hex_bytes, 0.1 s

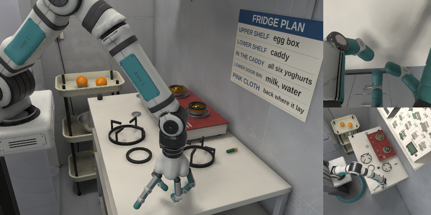R 40 581 627, 0 100 0, 79 0 -62, 26, tips 0 -21 132, 112 -37 130, 12 17 133, -12 17 133, -113 -37 129. Base. Camera 626, 1 42 91, 100 -2 0

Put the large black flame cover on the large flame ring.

802807805800800800D518008008008008008008008008008008008008008008008019717FE
